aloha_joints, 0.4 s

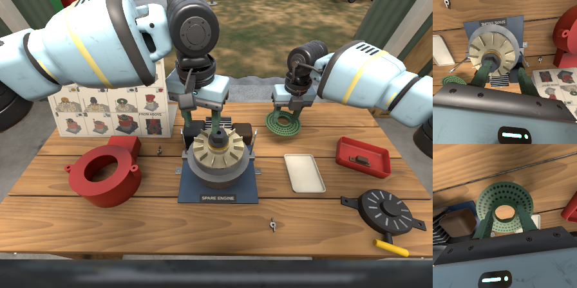R joints 108 27 -90 63 -94 85 -144, 632 -226 104, 0 -1 -100, -1 -100 1, 51. L joints 118 18 -83 94 93 -97 -123, 486 34 231, 0 -1 -100, 32 95 -1, 57. Torso joints 424. Base. Head 0 52. Camera 180 -1 546, 62 0 -79, 0 -100 0
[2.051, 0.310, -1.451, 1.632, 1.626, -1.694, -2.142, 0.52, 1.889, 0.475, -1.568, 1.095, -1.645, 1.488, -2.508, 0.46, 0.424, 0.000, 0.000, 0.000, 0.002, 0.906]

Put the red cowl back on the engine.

[2.047, 0.614, -1.452, 1.850, 1.648, -1.696, -1.544, 0.52, 2.038, 0.474, -1.510, 1.220, -1.570, 1.664, -2.385, 0.32, 0.424, 0.000, 0.000, 0.000, 0.003, 0.906]
